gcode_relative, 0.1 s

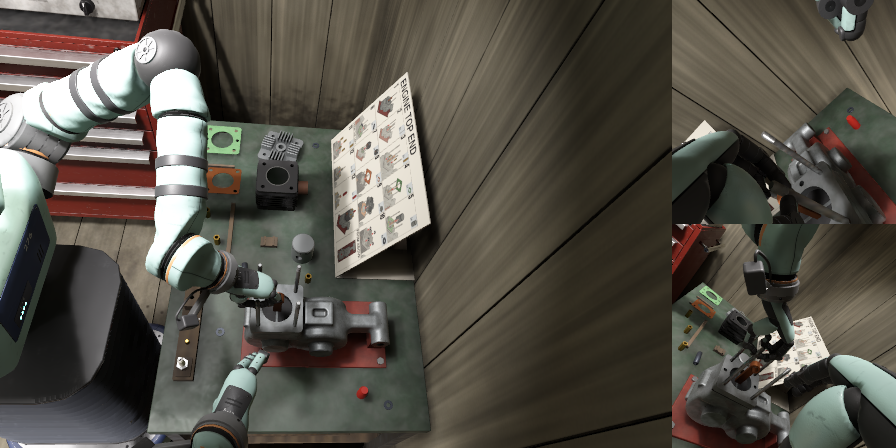R 474 -184 1082, 7 20 -98, 37 91 21, 81, tips 13 -10 103, 18 89 104, 3 90 105. L 486 -29 1018, 4 0 -100, -99 -13 -4, 0, tips 14 -31 91, 16 -46 92, 5 -37 57. Base. Camera 512 -331 1797, 12 51 -85, 99 -2 13

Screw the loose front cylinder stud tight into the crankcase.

T1 G91 G1 X0.3 Y0.5 Z0.0
T2 G91 G1 X0.9 Y0.1 Z0.1 A0.3 B-0.2 C-12.4 S0.0
